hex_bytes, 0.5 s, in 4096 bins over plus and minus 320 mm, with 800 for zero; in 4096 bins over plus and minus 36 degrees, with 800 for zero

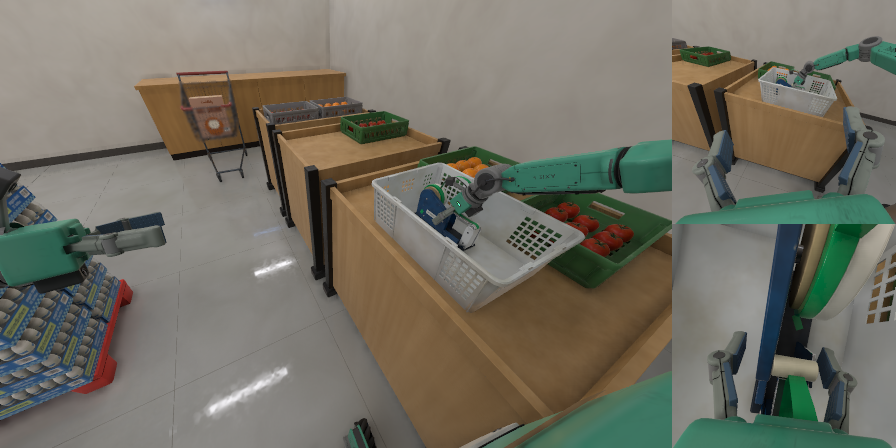R 388 490 623, -18 91 38, 90 0 44, 84. L -247 206 245, 79 18 59, 61 -37 -70, 116. Base. Head -20 40. Camera 558, 0 64 77, 100 0 0

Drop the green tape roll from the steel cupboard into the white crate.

87780170D80080080047C8017FF803800800800000800800800800800
